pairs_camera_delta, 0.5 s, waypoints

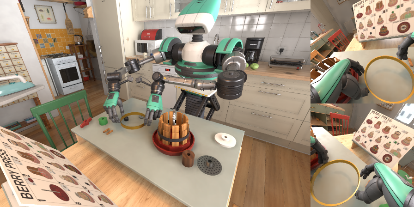R -185 73 764, 27 89 37, -29 44 -85, 41, tips 14 19 124, 24 75 125, 6 75 125, -10 40 66, -21 39 59. L -40 84 743, -23 87 44, 1 -46 89, 41, tips 13 -19 125, 23 -75 126, 6 -75 126, -10 -40 66, -21 -39 60. Base. Camera 595, -3 -89 -45

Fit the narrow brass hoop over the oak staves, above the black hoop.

R: position x=+30 y=-95 z=-50 rotation rx=+0.3 ry=+8.3 rz=+3.7 grip=-1 thumb thumb_x=+3 thumb_y=+1 thumb_z=+0 index index_x=+1 index_y=-2 index_z=+0 middle middle_x=+1 middle_y=+0 middle_z=+1 ring ring_x=+0 ring_y=+0 ring_z=+0 little little_x=+0 little_y=+0 little_z=+0 | L: position x=+22 y=-85 z=-70 rotation rx=+0.5 ry=+8.7 rz=+4.7 grip=-2 thumb thumb_x=+6 thumb_y=-1 thumb_z=+0 index index_x=+1 index_y=+2 index_z=+0 middle middle_x=+0 middle_y=+1 middle_z=-1 ring ring_x=+0 ring_y=+0 ring_z=+0 little little_x=+0 little_y=+0 little_z=+0 | base forward=+0 left=+0 turn_left=+0.0
